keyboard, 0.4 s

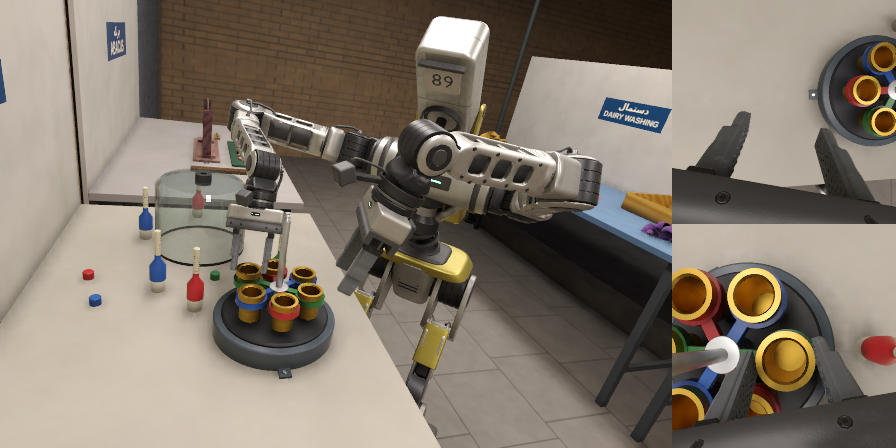R -109 437 752, 1 91 -42, -100 0 -2, 51. L 63 294 526, -34 94 -1, -3 0 100, 60. Base. Camera 571, 6 39 92, 99 -16 0

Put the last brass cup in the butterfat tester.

R> f10 z15
